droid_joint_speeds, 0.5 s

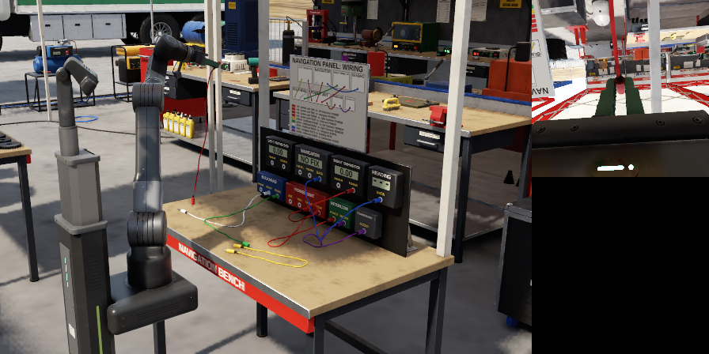R joints -57 32 36 -56 70 55, 584 414 591, 94 0 -35, 0 100 0, 12. Torso joints 339. Base. Camera -794 -1802 878, 57 77 -28, 81 -59 0

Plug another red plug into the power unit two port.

[0.00, -0.05, 0.17, -0.06, -0.08, 0.12, 1.00, 0.000, 0.000, 0.000, 0.000]
